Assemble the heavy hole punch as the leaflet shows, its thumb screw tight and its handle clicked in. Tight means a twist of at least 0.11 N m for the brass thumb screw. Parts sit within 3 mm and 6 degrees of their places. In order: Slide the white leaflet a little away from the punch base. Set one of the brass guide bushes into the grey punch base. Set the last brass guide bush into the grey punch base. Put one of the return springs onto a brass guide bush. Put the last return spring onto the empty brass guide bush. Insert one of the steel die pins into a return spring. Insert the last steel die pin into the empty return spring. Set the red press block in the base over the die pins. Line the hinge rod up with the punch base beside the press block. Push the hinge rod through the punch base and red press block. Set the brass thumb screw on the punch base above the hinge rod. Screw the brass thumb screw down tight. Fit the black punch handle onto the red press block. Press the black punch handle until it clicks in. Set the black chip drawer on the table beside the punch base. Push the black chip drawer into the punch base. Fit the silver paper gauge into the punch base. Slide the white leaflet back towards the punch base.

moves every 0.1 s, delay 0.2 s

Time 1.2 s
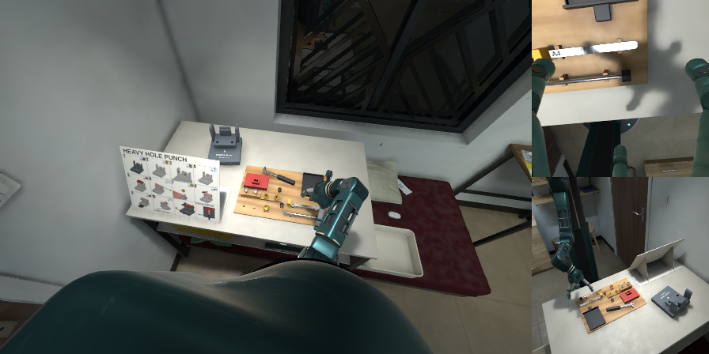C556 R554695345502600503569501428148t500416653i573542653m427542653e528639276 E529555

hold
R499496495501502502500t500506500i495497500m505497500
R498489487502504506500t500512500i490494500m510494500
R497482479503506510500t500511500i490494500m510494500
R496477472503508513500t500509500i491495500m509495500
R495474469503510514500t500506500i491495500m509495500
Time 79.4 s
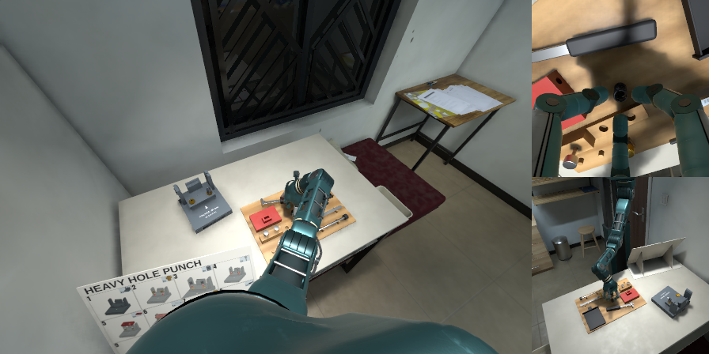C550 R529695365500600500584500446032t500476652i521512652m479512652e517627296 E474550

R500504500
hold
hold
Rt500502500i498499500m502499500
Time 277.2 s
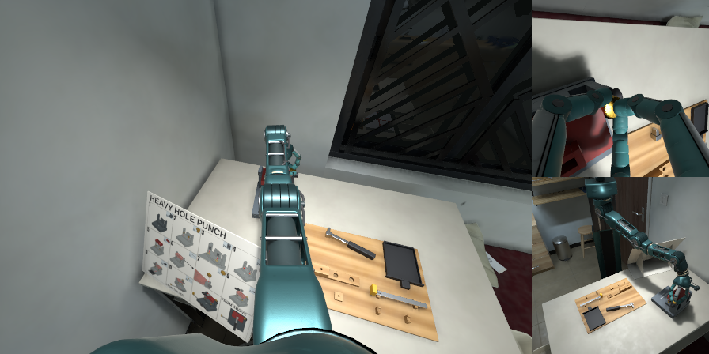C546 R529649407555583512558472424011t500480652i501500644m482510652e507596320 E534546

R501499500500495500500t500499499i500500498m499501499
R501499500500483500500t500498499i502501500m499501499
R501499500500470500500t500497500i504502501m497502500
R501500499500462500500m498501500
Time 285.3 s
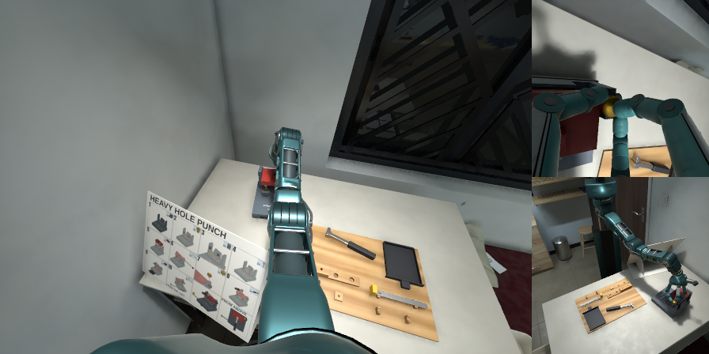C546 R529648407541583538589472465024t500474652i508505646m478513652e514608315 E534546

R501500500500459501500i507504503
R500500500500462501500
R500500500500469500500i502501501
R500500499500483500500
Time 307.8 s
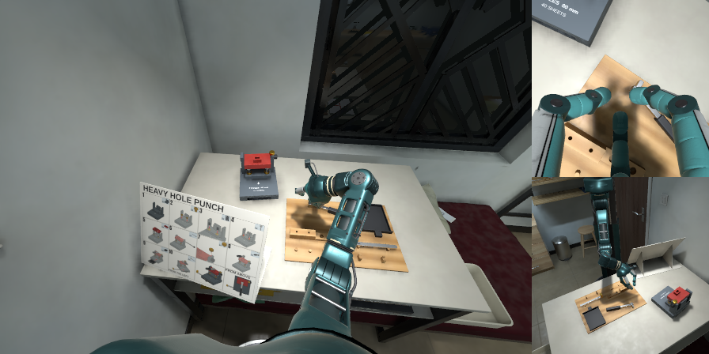C546 R539652374486584552599515502025t500479653i518510652m482510652e534630290 E534546

B500500421
R501500500 B500500418
B500500416
B500500417
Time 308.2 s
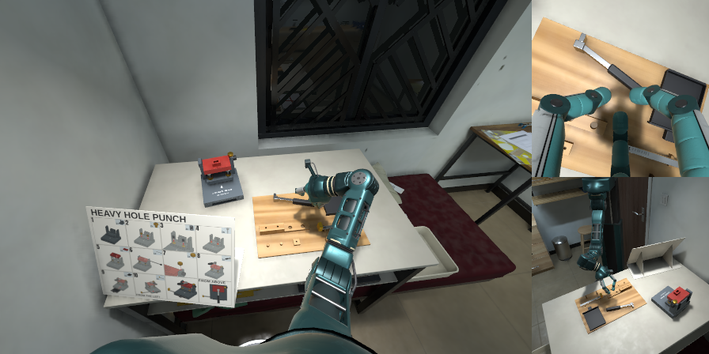C546 R539652374486584552599515502025t500479653i518510652m482510652e535630291 E534546

B500500418
B500500420
B500500423
R499500500 B500500427
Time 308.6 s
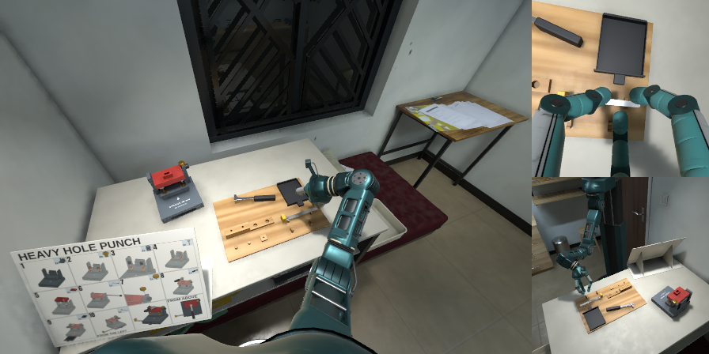C546 R539652374486584552599515502025t500479653i518510652m482510652e535630291 E534546

B500500433
B500500440
B500500447
R499500500 B500500456
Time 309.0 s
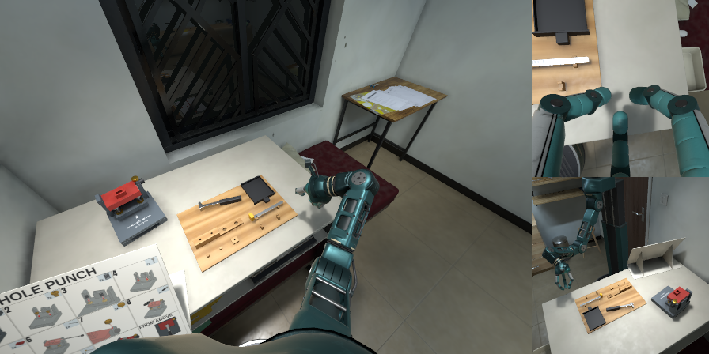C546 R539652374486584552599515502025t500479653i518510652m482510652e535630291 E534546

B500500465
B500500474
R499500500 B500500484
R498500501 B501500493
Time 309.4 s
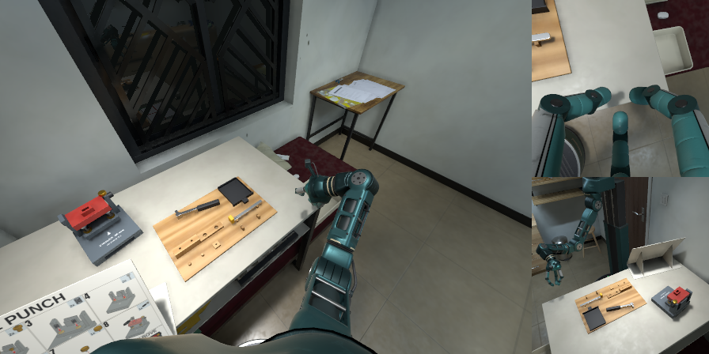C546 R539652374486584552599515502025t500479653i518510652m482510652e534630291 E534546

B506500499
B516500501
B529500501
B540500500
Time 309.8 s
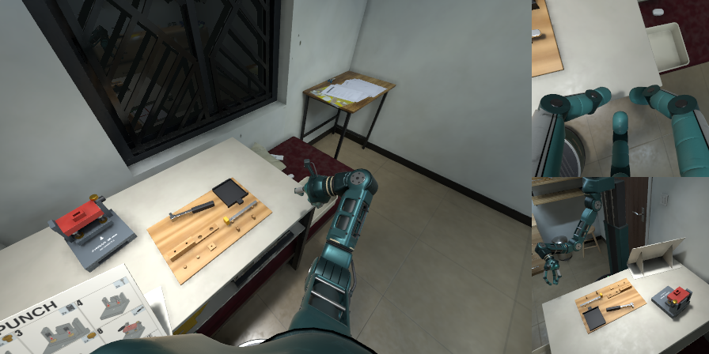C546 R539651375486584553599515502025t500479653i518510652m482510652e535630292 E534546

B550500500
B557500500
B563500500
R500500500 B566500500
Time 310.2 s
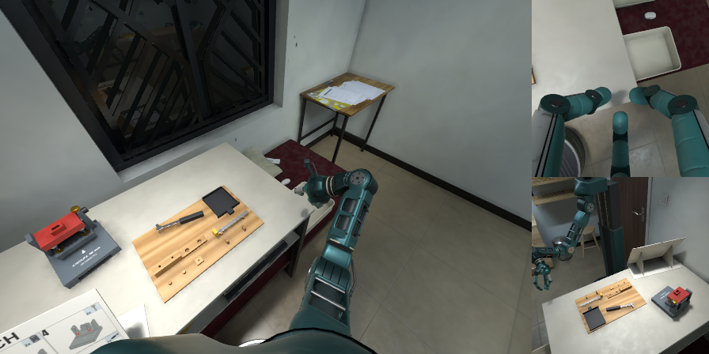C546 R539652375486584552599515502025t500479653i518510652m482510652e534630291 E534546

B567500500
B565500500
B561500499
B555500499
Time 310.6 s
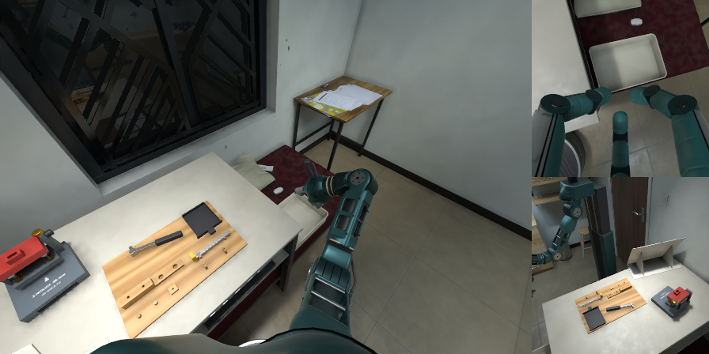C546 R538652374486584552599515502025t500479653i518510652m482510652e534630290 E534546

B547500500
B537500500
B525500500
B513500500
